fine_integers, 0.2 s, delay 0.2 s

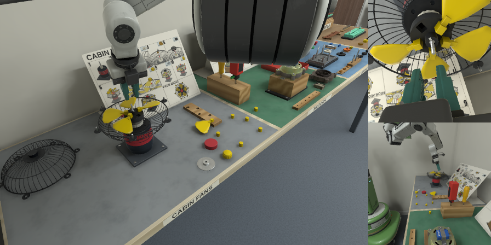R 771 -30 200, 34 -7 -94, 20 98 0, 19. Base. Camera 175 215 531, 65 -48 -59, -63 -78 -7
77071,-2978,20044,2861,27741,-530,1926,0,0,0

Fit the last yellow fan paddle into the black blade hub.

74798,-10198,20195,-3613,27721,614,2305,-4,-1,0
